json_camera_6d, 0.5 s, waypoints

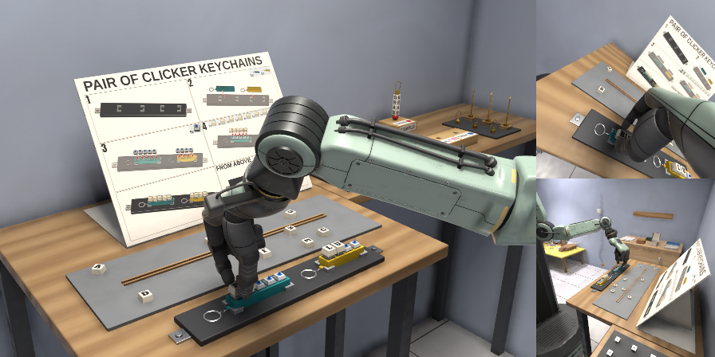R -44 139 809, 5 93 36, -54 -28 79, 11, tips 20 35 148, 21 77 150, 8 52 82, -14 50 74. Base. Camera 486, 0 -93 -38
{"arm": {"position": [-0.044, 0.139, 0.809], "rotation": [-0.840, 0.238, -0.488, -0.541, -0.281, 0.793], "gripper": 0.011, "thumb": [0.020, 0.035, 0.148], "index": [0.021, 0.077, 0.150], "middle": [0.008, 0.052, 0.082], "ring": [-0.014, 0.050, 0.074]}, "base": [0.000, 0.000, 0.000]}

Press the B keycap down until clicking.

{"arm": {"position": [-0.047, 0.127, 0.811], "rotation": [-0.840, 0.237, -0.488, -0.541, -0.283, 0.792], "gripper": 0.010, "thumb": [0.020, 0.035, 0.149], "index": [0.020, 0.077, 0.150], "middle": [0.008, 0.051, 0.088], "ring": [-0.014, 0.049, 0.080]}, "base": [0.000, 0.000, 0.000]}
